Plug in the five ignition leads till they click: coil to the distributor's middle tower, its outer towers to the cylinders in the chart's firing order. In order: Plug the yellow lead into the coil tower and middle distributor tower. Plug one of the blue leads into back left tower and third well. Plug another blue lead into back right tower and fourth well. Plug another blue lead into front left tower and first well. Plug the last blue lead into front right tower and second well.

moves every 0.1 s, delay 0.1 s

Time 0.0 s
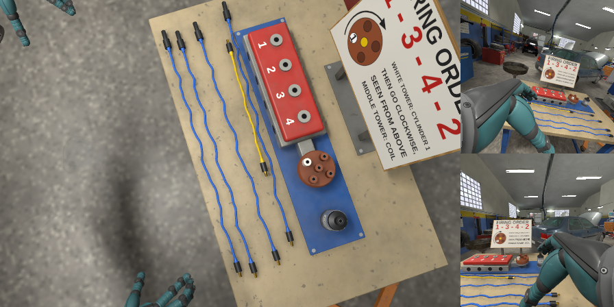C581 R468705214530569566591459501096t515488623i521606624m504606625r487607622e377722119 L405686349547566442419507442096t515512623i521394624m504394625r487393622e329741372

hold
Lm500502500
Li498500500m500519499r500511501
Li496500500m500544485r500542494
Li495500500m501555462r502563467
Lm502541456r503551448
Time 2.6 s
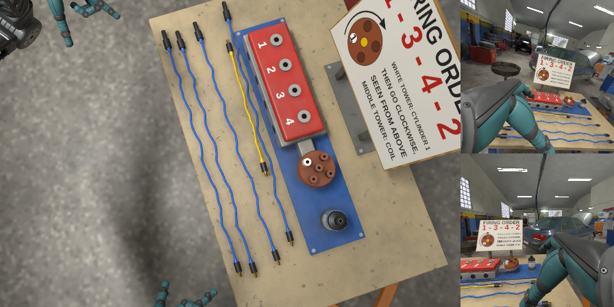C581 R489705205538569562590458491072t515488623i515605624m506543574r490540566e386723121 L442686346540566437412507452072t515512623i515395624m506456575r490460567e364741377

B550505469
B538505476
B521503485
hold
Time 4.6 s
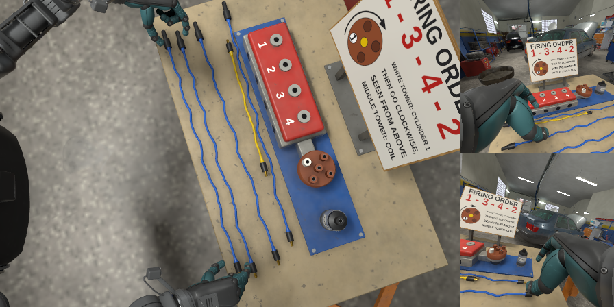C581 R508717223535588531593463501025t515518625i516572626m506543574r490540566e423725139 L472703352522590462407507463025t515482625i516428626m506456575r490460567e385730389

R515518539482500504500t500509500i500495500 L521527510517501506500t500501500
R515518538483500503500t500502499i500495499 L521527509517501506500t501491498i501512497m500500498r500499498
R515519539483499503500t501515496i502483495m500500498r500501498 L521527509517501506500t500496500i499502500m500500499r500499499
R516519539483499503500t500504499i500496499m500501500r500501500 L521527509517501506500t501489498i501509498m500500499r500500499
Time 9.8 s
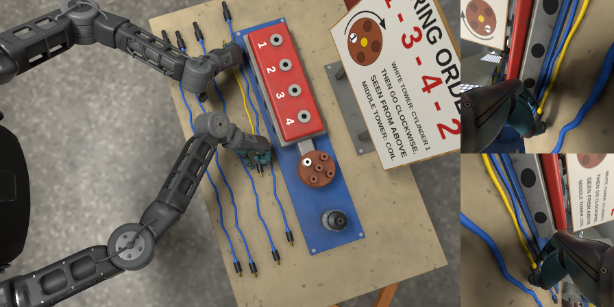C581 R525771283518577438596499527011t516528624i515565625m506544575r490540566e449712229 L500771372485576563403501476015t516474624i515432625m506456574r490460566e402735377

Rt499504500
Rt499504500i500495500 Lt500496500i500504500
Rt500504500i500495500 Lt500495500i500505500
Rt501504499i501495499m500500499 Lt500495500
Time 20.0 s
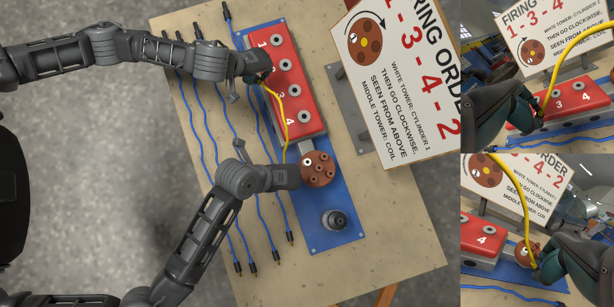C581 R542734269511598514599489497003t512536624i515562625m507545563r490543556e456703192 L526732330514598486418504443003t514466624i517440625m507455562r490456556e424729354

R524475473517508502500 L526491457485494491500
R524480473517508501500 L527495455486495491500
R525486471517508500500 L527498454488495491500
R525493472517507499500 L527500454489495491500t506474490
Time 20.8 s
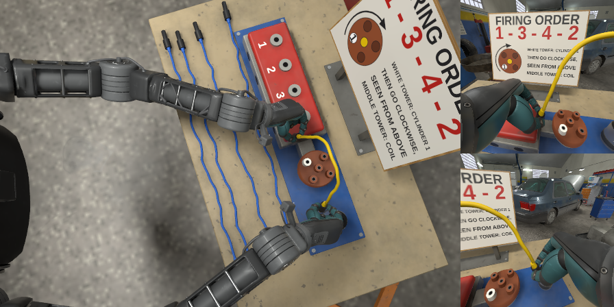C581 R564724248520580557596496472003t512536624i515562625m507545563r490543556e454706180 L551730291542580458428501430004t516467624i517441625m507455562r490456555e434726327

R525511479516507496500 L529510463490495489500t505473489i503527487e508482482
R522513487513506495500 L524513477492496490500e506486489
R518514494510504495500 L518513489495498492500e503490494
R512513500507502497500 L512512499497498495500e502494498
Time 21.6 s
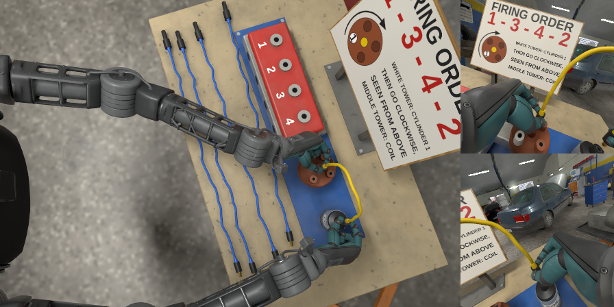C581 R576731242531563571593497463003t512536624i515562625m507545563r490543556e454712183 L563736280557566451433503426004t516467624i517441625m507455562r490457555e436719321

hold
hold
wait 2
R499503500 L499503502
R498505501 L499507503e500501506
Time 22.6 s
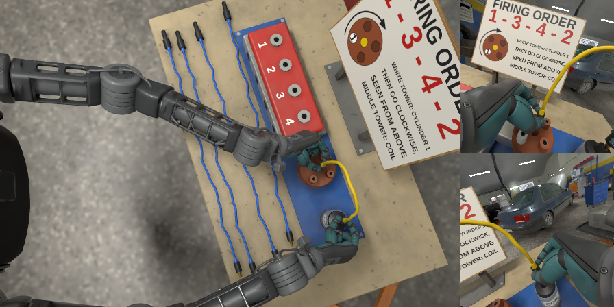C581 R575733243531563572593496463003t512536624i515562625m507545563r490543556e453714182 L563739281557566451433503426004t518467624i517440625m507455562r490457555e436719324

hold
hold
hold
L500500499
hold
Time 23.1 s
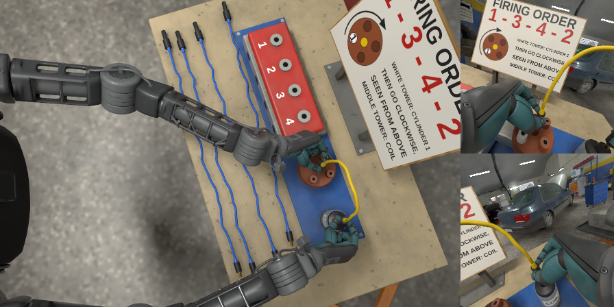C581 R575734243531563572593497463003t512536624i515562625m507545563r490543556e453714182 L563740281557566451433503426004t519466624i517440625m507455562r490456555e436719324

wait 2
R500502500 L500502500
R500503500 L500504500t502474489
R500504500 L500505500
R500504500 L500504500
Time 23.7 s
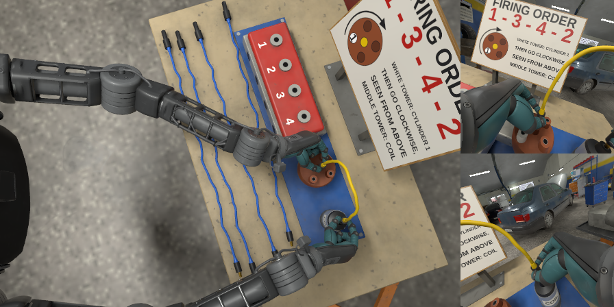C581 R575735243531563572593497463003t512536624i515562625m507545563r490543556e453714182 L563741281557566451433503426004t518466624i517440625m507455562r490456555e436720323

R500504500 L500503500
R500503500 L500504500
R500503500
L499503499
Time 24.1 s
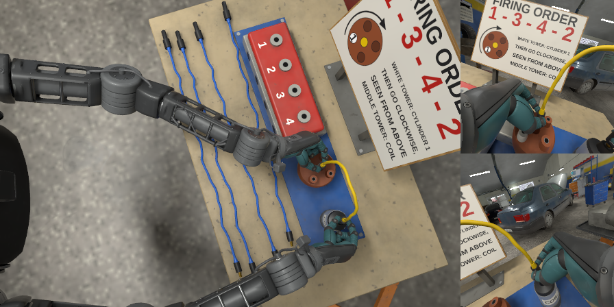C581 R575736243531563572593496463003t513536624i515562625m507545563r490543556e453715182 L563742281557566451433503426004t518466624i517440625m507455562r490457555e436720323

hold
hold
R499502500
hold
hold
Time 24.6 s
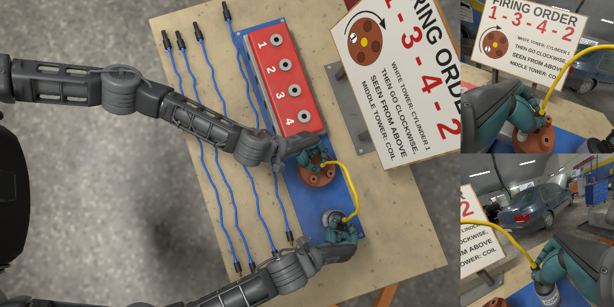C581 R575736243531563572593496463003t513536624i515562625m507545563r490543556e453715182 L563742281558566451433504426004t518466624i517440625m507455562r490456555e436720323

R499503499t504529487i505471487 Lt502472488i504529485
L499503499
R499504499 L499503498
R500504499 L499504497e501497500
R500504498 L499504497e502495501
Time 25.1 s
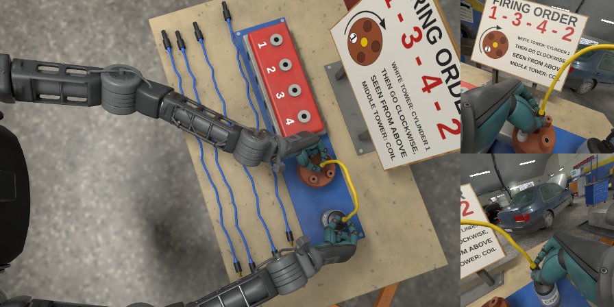C581 R575736243531562572593496463002t514536624i518562625m507545563r490543556e453715182 L563742281558566451433504426004t518466624i516440625m507455562r490456555e436720323

R499505498 L499505498e501496501
R498507498 L497508498
R497510498 L496510499
R496512498 L495510499
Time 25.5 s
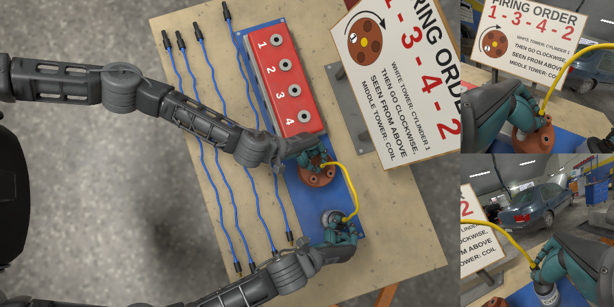C581 R575737243531562572593496463003t515536624i518562625m507545563r490543556e453716182 L563743280558565451433504426004t518466624i516440625m507455562r490457555e436720324

R495514498 L495512499t501471488
R494514499i503470486 L494515499
R493517498 L493517499
R493520498 L492519500
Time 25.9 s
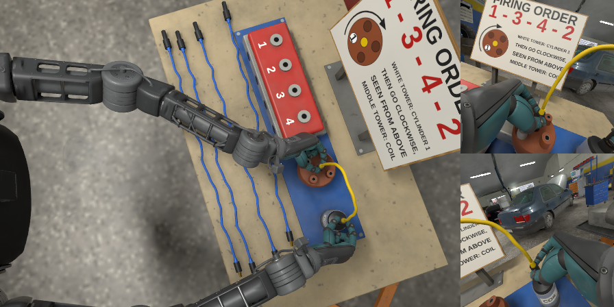C581 R575738242532561572593495463002t515536624i517562625m507545563r490543556e452717180 L563744281558565451433505426003t518466624i516440625m507455562r490457555e435721326

R492521499 L491518500
R491520500t503529486 L491517500
R492515500 L492516500
R494511500 L494511500
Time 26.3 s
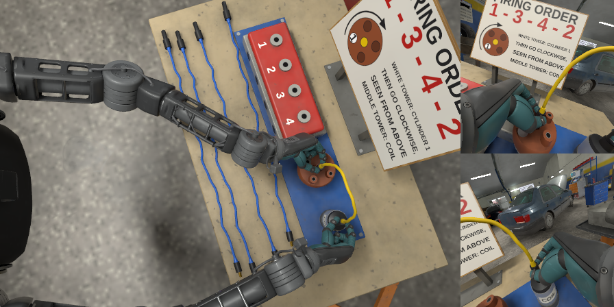C581 R575739242532561572593495463002t517537624i517563625m507545563r490543556e451718180 L563745281559564451433505426003t520465624i516439625m507455562r490456555e435722326

R497505501 L497506500
R499500501 L500501499
R501496501 L501497499
R501496501 L501496499t500471487i505530486
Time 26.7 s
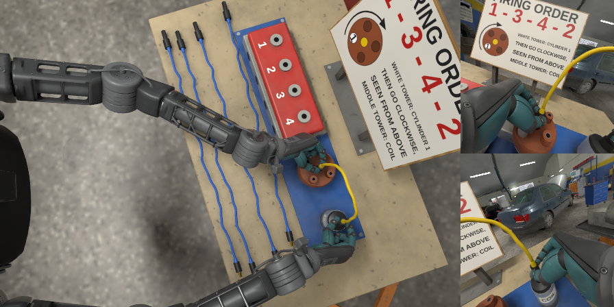C581 R575739242531563571593496463002t515537624i516563625m507545563r490543556e453716182 L563745280557566451433504426003t519465624i516439625m507455562r490456555e436720324

hold
R501498500 L501498499
R501499500 L501499500
L501500500t502471487
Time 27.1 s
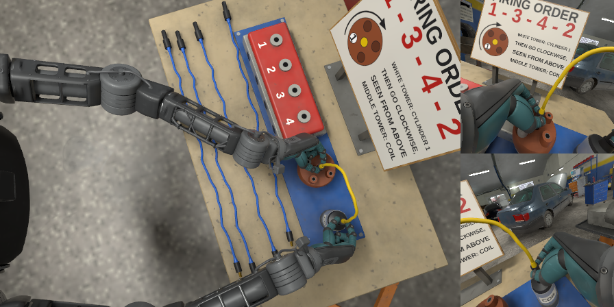C581 R575739242531563571593497463002t515537624i516562625m507545563r490543556e453715183 L563745280557566451433503426003t518465624i516439625m507455562r490457555e436719323

hold
hold
Rt502515495i502484495 Lt501485495i502516495
Rt500501500i500499500 Lt499500500i500501500
Rt500498500i500502500 Lt500502500i500498500
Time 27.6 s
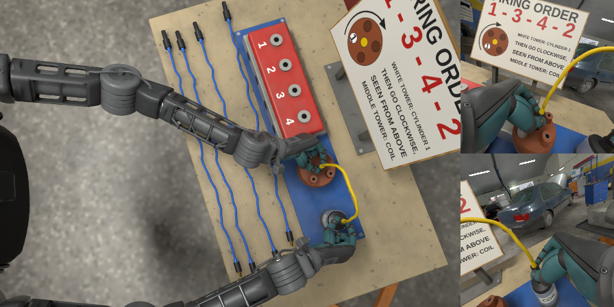C581 R575739242531563572593497463003t515536624i515563626m507545563r490543556e453715183 L563745280557566451433503426004t518466624i516439626m507455562r490456555e436719323

Rt500496500i500504500 Lt500504500i500496500
Rt501491499i500507499m500500502r500499502 Lt499510500i500491500m500500502r500501502
R500501500t501490500m500500504r500498506 L500500500t498510500i499491500m500503504r500501505
Rt501494500i500501500m500500506r500498508 Lt498507500i499496500m500502508r500501505
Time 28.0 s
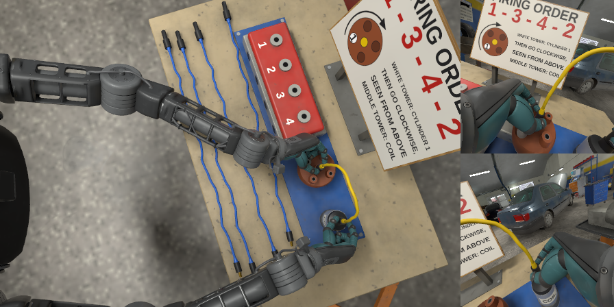C581 R575738242531563572593496463015t515527624i515570625m507545565r490542558e453715183 L563744280557566451433503426017t517475624i516430626m507456564r490457558e436719323

Rm499500506r500498506 Lt498502500m500502508r500501505
Rm499500506r500499504 Lm500500506r500501505
Rm500500502r500500503 Lm500499504r500501504
Rm500500502 Lr500501503
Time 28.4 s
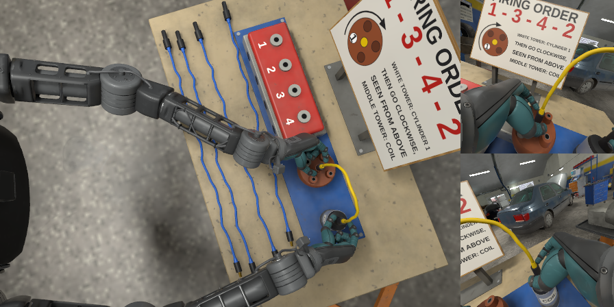C581 R575738242531563572593496463017t515525624i515569626m506544571r490540564e453715183 L563744280557566451433503426019t515477624i515429626m507458572r490459564e436719323

Rm500500502 Lr500501502
R498495496m500499503 L497495503
R495487489m500500501e497502487 L492487507
R494482485m500500501 L488482511
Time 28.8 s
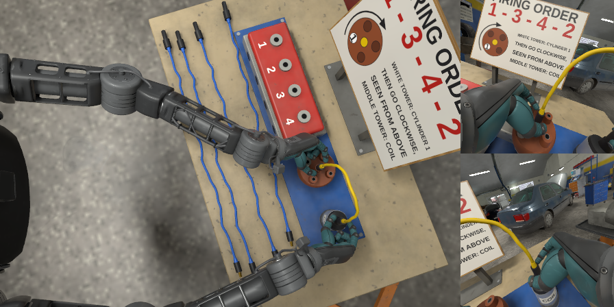C581 R575737241531563571593496463016t515525624i515569626m506544574r490541566e452716180 L562743281557566451433503426019t515477624i515430626m507457574r490460566e436720326

R494483486 L488482510e498501523
R495486489 L491486508
R497490492 L494490505
R498494495 L496495503
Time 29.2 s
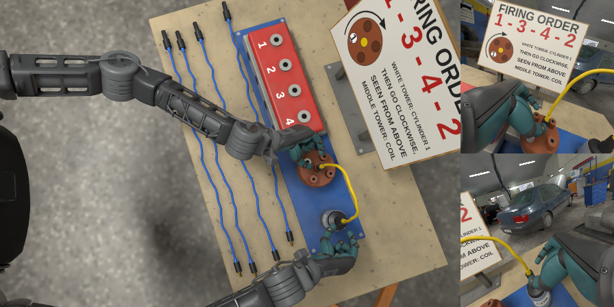C581 R572731235531563571593496463016t515525624i515569626m506544574r490541566e451715175 L558736285558566451433504426019t515477624i515430626m507457574r490460566e435721334

hold
L500499501
R500500500
hold
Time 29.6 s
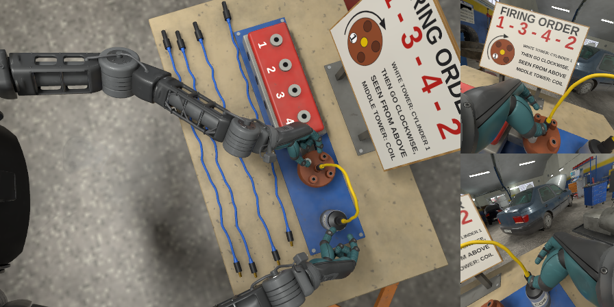C581 R572729235531563572593496463016t515525624i515569626m506544574r490541566e451715174 L557735286557566451433503426019t515477624i515430626m507457574r490460566e434721335

hold
R500500499
R500500496500501500500 B500500502
R499500491 B500500505
R498500486500502500500 B500500509
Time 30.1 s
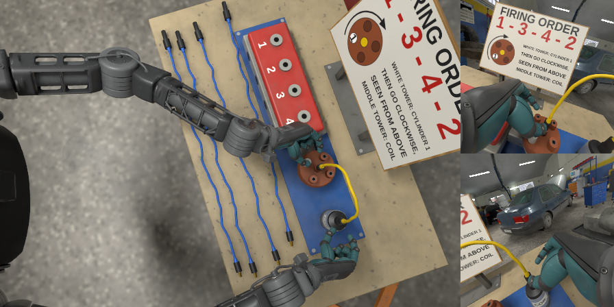C581 R572729234531563571593497463016t515525624i515569626m506544574r490541566e451715173 L557735286558566451433503426019t515477624i515430626m507457574r490460566e434721335

R497500481500503500500 B500500512
R497500478500503500500 B500500516
R496501473500503500500 B500500518
R495500470500504500500 B500500520
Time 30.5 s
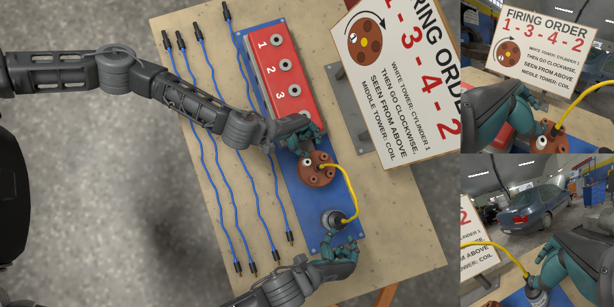C581 R572729234531563571593496463016t515525624i515569626m506544574r490541566e452716171 L556735295560566454437503423019t515477624i515430626m507457574r490460566e430721338

R495500468500505500500 B500500521
R495500467500504500500 B500500523
R495500467500504500500 B500500523
R495499468500504500500 B500500522
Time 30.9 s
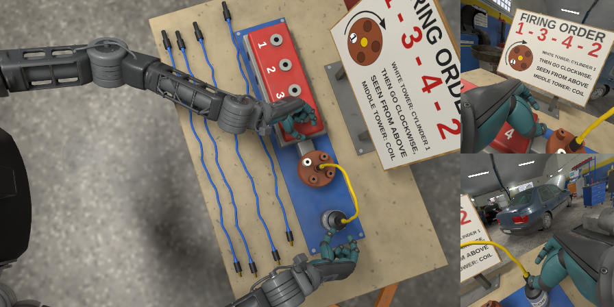C581 R572729234531563571593496463016t515525624i515569626m506544574r490541566e454716168 L553735308563566458442503419019t515477624i515430626m507457574r490460566e425721343

R496500470500504500500 B500500520
R496500473500504500500 B500500518
R497500477500503500500 B500500516
R498500481500502500500 B500500513
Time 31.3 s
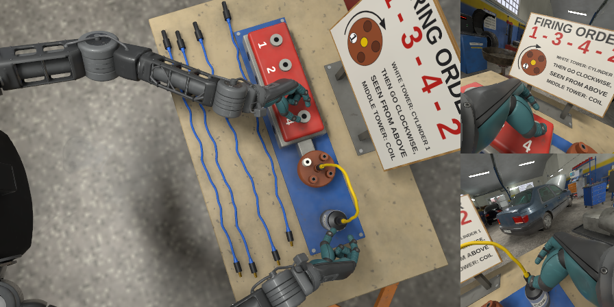C581 R572729234532563571593496462016t515525624i515569626m506544574r490541566e455716165 L550735318565566461446503416019t515477624i515430626m507457574r490460566e420721347

R498500487500502500500 B500500510
R499500492 B500500506
R499500496
hold
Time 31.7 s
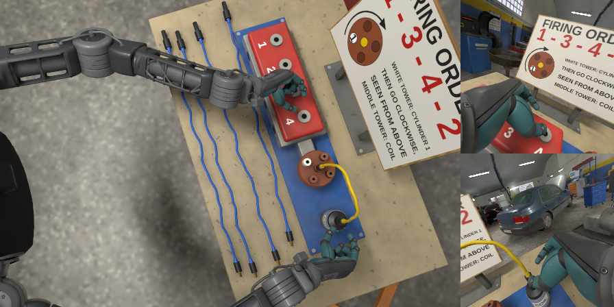C581 R572729235531563571593496463016t515525624i515569626m506544574r490541566e456716165 L548735323566566463448503415019t515477624i515430626m507457574r490460566e418721348

hold
hold
hold
R488496496496499500500 L487497496503501502500
